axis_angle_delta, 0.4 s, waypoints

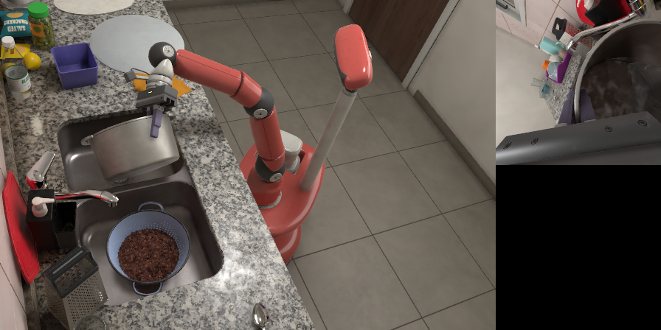R 486 -276 1070, 85 35 -40, 0 -75 -66, 9. Camera 1219 127 2029, -62 -11 -78, -38 91 17

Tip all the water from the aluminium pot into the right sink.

position: -0.8 -1.3 1.4; rotation: 0.71 -0.65 -0.28 11.1; gripper: 0.0
